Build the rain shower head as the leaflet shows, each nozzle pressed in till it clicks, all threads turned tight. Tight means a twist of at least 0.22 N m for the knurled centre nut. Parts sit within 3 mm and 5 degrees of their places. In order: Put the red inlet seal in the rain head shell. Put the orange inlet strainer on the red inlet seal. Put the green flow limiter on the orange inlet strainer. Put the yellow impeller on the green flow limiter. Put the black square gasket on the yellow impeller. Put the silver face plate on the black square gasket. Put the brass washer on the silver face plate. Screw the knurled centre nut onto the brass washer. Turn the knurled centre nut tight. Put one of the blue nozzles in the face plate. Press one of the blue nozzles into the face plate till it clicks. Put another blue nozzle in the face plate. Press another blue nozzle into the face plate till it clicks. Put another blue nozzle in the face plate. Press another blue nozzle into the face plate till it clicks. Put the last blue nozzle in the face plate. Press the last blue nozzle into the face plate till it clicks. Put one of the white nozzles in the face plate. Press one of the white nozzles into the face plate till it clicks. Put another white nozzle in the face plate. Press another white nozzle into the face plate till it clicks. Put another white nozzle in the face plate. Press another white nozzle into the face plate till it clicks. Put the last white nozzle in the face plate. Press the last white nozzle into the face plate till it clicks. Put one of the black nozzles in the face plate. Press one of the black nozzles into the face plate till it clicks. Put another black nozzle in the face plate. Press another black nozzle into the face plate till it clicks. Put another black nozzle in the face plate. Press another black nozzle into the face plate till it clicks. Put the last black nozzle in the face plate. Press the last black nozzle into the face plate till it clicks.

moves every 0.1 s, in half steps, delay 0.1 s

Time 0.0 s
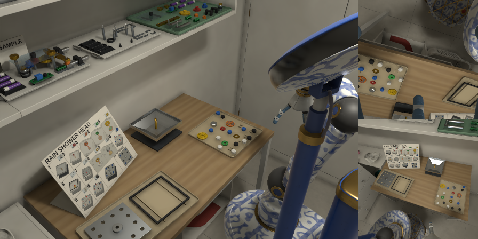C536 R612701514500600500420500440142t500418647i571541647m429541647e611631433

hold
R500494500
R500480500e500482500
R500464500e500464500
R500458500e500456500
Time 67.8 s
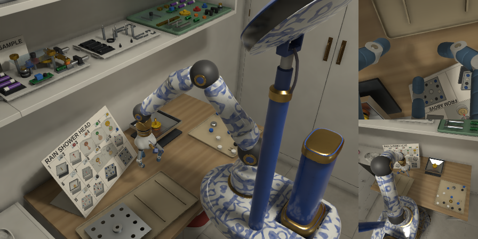C536 R458747516501600501400501497062t500454647i531518647m469518646e516631495

R488510395499502502500t500505500i499499500m501499500
R488510395499502502500t500503499i493496498m507496498
R488508395t500503500i499499500m501500500
R490508396498502499500t500503500i498498500m502499500
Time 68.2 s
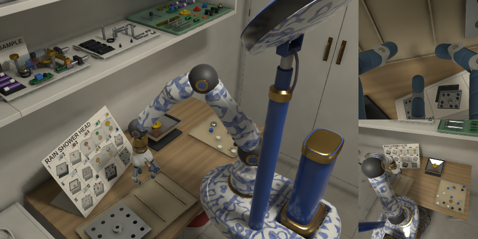C536 R456749492500600501400500498050t500463646i527516646m473515646e515630486

R490510396t500508498i493496498m507496498
R490510396500502500500t500501500i501501500m499501500
R490508396499502502500t500501501i503502501m497502501
R488508395499502502500t500499501
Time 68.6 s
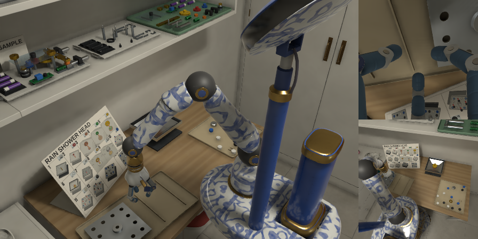C536 R453751469501600501400501500043t500468646i524514646m475514645e512632476

R489510397
R489510403500502500500
R492508415
R494504439497502500500i501500500
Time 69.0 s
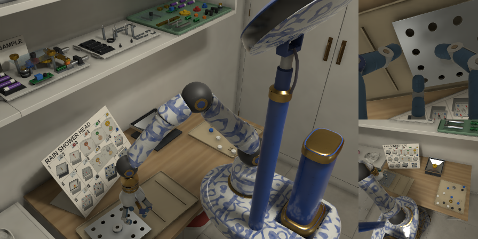C536 R451753448501600501400501501049t500467647i528516647m472516647e508635466

R495502464
R499500484
R501500496
hold
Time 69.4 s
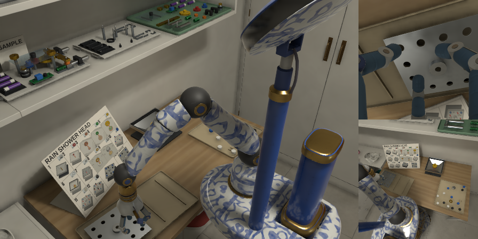C536 R450753441500600500400500502049t500467647i529516647m472516647e507637462

hold
B503501500
B511503500
B521506500
B529509500
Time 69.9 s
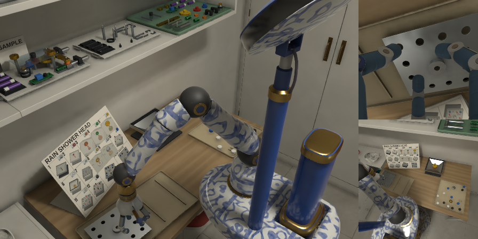C536 R449753441500600500400500502049t500467647i529516647m472516647e505637462

B533510500
B531509500
B524507499
B514504499
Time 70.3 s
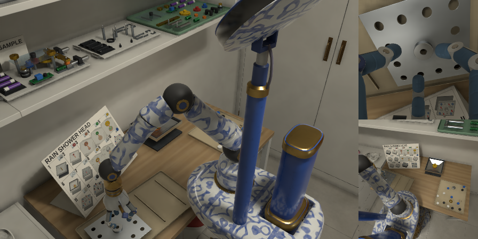C536 R435754447500600500400500502049t500467647i529516647m472516647e493637468

hold
hold
hold
R500500500
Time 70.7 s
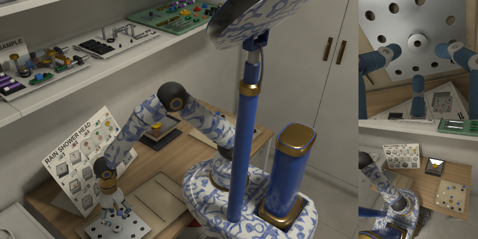C536 R432753449500600500400500502049t500467647i529516647m472516647e489637470

hold
hold
R499510502
R499524504
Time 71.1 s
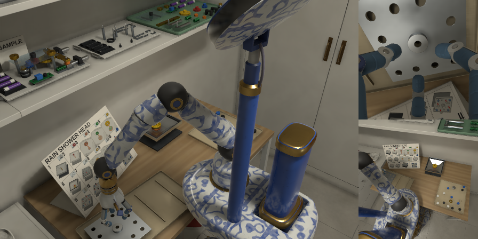C536 R432753449500600500400500502049t500467647i529516647m472516647e490637470

R498542506
R499554507
R498556506
R499546504
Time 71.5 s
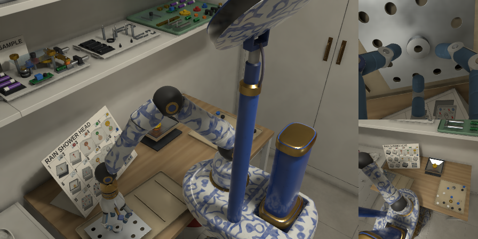C536 R432762450501600500400501502049t500467647i529516647m472516647e485641469

R500534503
R502526501t500503500i497498500m502499500
R500516500t500508500i492496500m507496500
Rt500501499i497499499m502499499
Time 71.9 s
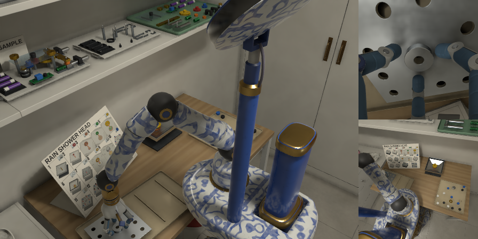C536 R432771451500600500400500502048t500468647i528516647m472516647e481646468

R500502500t500506498i492495497m508495497
Rt500504500i496498500m503498500
Rt500503501i501501501m499500501
R500500500500498500500t500499500i498499499m502499500
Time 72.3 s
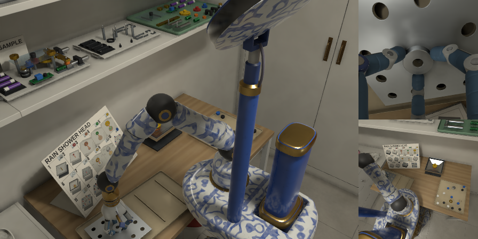C536 R432771450500600500400500502036t500474646i522513646m477513646e481646468

R500502500t500504498i491495496m509495497
Rt500510496i485491493m515492493
Rt500511496i485491493m515492493
hold
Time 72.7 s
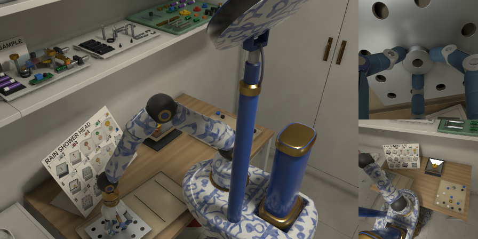C536 R432772450500600500400500501033t500475646i521512646m478512646e481646468

R500498500
R500488500
R502474504
R509458525
R514448547
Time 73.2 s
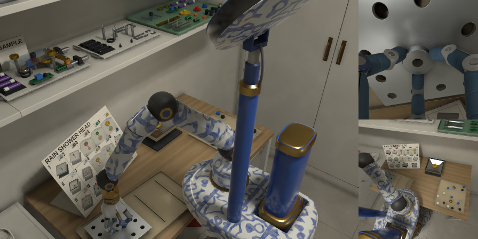C536 R432768451500600500400500501033t500475646i521512646m478512646e482645469

R522452573
R529464590500498500500
R530470599
R530470602500498500500
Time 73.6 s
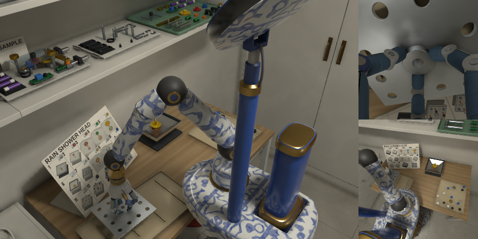C536 R437759468500600500400500500033t500475646i521512646m478512646e489636478

R531472600
R531472600501498498500
R531470600
R530470599
